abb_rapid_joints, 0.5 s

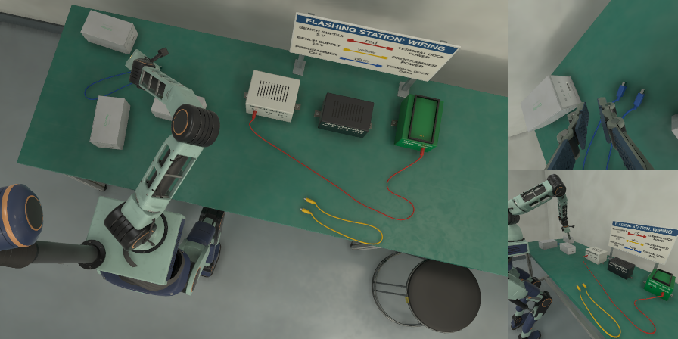R joints 35 53 61 114 84 -24 -67, 601 178 867, 48 32 -81, -29 -82 -50, 19. Torso joints 311. Base. Camera 8 -356 2317, 20 5 -98, 22 -98 0
MoveAbsJ [35.1,52.7,60.9,113.9,83.6,-24.5,-67.1], vmax, fine, tool0;
g_MoveTo 18.7;
Set_torso [311.0];
Set_base [0.0,0.0,0.0];

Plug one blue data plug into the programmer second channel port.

MoveAbsJ [28.7,58.0,64.0,98.7,114.4,-46.1,-85.3], vmax, fine, tool0;
Set_base [-0.1,-0.2,0.0];
